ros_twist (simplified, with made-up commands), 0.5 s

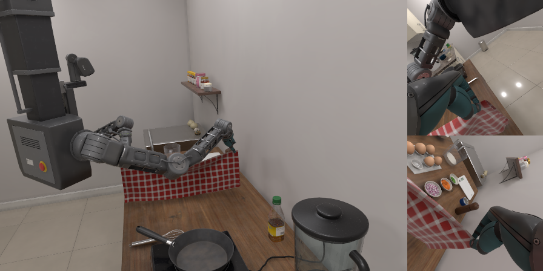R 736 -478 252, 34 -36 -87, 72 69 -1, 0, tips 15 41 123, 16 55 124, 6 46 62, -10 44 56. L 324 -49 255, -2 -2 -100, 72 69 -3, 0, tips 16 -40 123, 17 -54 124, 7 -45 63, -10 -43 56. Base. Camera -614 -1200 827, 79 54 -30, 55 -83 -5

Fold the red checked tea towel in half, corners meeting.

right_twist: {linear: {x: 0.000, y: 0.000, z: 0.000}, angular: {x: 0.00, y: 0.00, z: 0.00}}
right_gripper: {position: 0.000}
right_thumb: {thumb_x: 0.000, thumb_y: 0.000, thumb_z: 0.000}
right_index: {index_x: 0.000, index_y: 0.000, index_z: 0.000}
right_middle: {middle_x: 0.000, middle_y: 0.000, middle_z: 0.000}
right_ring: {ring_x: 0.000, ring_y: 0.000, ring_z: 0.000}
left_twist: {linear: {x: 0.000, y: 0.000, z: 0.000}, angular: {x: 0.00, y: 0.00, z: 0.00}}
left_gripper: {position: 0.000}
left_thumb: {thumb_x: 0.000, thumb_y: 0.000, thumb_z: 0.000}
left_index: {index_x: 0.000, index_y: 0.000, index_z: 0.000}
left_middle: {middle_x: 0.000, middle_y: 0.000, middle_z: 0.000}
left_ring: {ring_x: 0.000, ring_y: 0.000, ring_z: 0.000}
cmd_vel: {linear: {x: 0.000, y: 0.000}, angular: {z: 0.000}}
